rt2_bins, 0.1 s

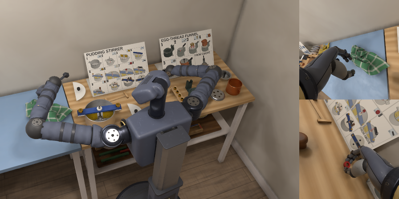R 584 -295 15, 0 0 -100, 86 52 0, 18, tips 15 30 124, 24 63 125, 6 62 125, -10 40 62, -21 40 56. L 569 413 202, 0 0 -100, -87 -50 0, 35, tips 15 -22 124, 24 -72 125, 6 -72 125, -10 -40 66, -21 -40 59. Base. Camera -761 517 1520, 60 -35 -72, -45 -89 6

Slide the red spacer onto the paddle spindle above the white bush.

0 128 128 129 128 128 128 245 128 128 128 128 128 128 128 128 128 128 128 126 127 128 127 128 128 128 128 128 128 162 128 128 128 128 128 128 128 128 128 128 128 128 128 128 128 128 128 128
